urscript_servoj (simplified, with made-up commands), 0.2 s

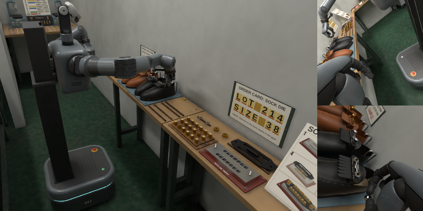R joints 79 87 -79 114 105 -40 -21, 592 -228 874, 14 -4 -99, 53 85 4, 0, tips 17 33 108, 25 55 109, 6 44 65, -13 42 59. L joints -43 55 62 129 120 -104 -67, 249 440 876, 2 0 -100, -21 98 0, 45, tips 17 -4 124, 27 -88 125, 6 -44 75, -13 -40 66. Torso joints 507. Base. Camera -139 -1425 1485, 42 77 -48, 88 -47 3
right: servoj([1.3765, 1.5230, -1.3847, 1.9817, 1.8286, -0.7060, -0.3715])
right: rq_move(255)
right: set_thumb([0.017, 0.033, 0.108])
right: set_index([0.025, 0.055, 0.109])
right: set_middle([0.006, 0.044, 0.065])
right: set_ring([-0.013, 0.042, 0.059])
left: servoj([-0.7536, 0.9538, 1.0774, 2.2537, 2.0971, -1.8204, -1.1609])
left: rq_move(136)
left: set_thumb([0.017, -0.004, 0.124])
left: set_index([0.027, -0.088, 0.125])
left: set_middle([0.006, -0.044, 0.075])
left: set_ring([-0.013, -0.040, 0.066])
set_torso([0.507])
set_base([0.000, 0.000, 0.0000])

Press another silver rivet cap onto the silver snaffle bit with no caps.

right: servoj([1.4550, 1.5408, -1.3863, 2.0974, 1.6392, -0.7455, -0.0002])
right: set_thumb([0.018, 0.038, 0.106])
right: set_index([0.025, 0.050, 0.106])
right: set_ring([-0.013, 0.041, 0.059])
left: servoj([-0.7534, 0.9541, 1.0768, 2.2537, 2.0964, -1.8195, -1.1613])
left: set_middle([0.006, -0.044, 0.074])
left: set_ring([-0.013, -0.040, 0.067])
set_base([0.000, 0.000, 0.0006])
